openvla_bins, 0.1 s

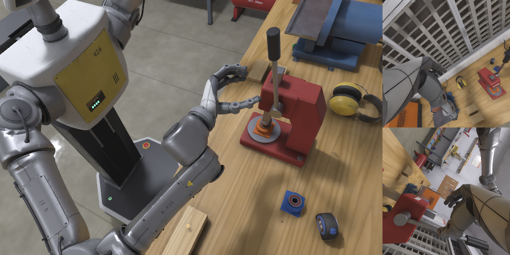R 143 -99 660, 95 -25 18, -31 -81 50, 66, tips 12 10 134, 25 92 136, 7 92 135, -11 92 132. L 210 -525 513, 9 54 84, -88 -35 32, 104, tips 9 10 133, 25 -112 135, 6 -113 135, -11 -113 131. Camera 1714, -9 -54 -84

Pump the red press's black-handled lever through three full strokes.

126 124 113 125 130 113 162 128 128 128 128 128 128 128 128 128 128 128 128 128 128 128 128 128 128 255 128 128 128 128 128 128 128 128 128 128 128 128
